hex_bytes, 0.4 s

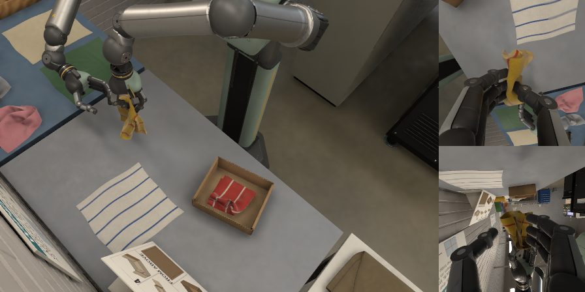R -326 1024 749, 75 23 -62, 64 0 77, 49, tips 0 -34 145, 23 33 147, 0 33 146, -23 33 147. L -206 926 680, 0 100 0, -91 0 -42, 0, tips 0 8 143, 23 -13 147, 0 -9 148, -23 -13 147. Base. Camera 1202, 7 86 50, 100 -8 0

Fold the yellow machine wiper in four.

7B686889C7FC66A7F69B68008008008008008008008008008008008008538107B48027F6A39FFF800800800800800800800800800800800800800800800
